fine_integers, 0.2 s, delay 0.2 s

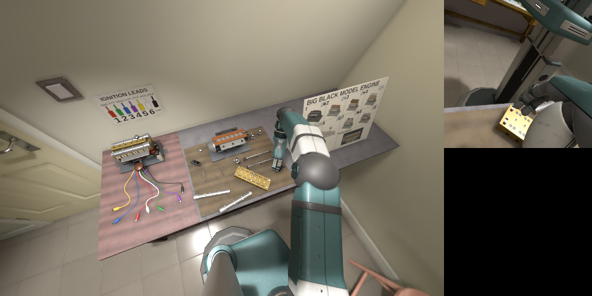R 339 450 1014, 15 -14 -98, -70 -71 0, 79, tips 15 0 124, 24 93 125, 7 93 125. Base. Head 70 60. Camera -36 236 1709, 17 47 -87, 94 -33 0
33881,45043,101386,28234,-11543,2982,7880,1522,-38,12440,2390,9346,12527,688,9336,12544,0,0,0,12304,10460

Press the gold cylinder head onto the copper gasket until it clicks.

33790,45056,101417,28236,-11555,2987,7909,1527,-49,12438,2388,9365,12525,685,9355,12545,-10083,0,0,12279,10460
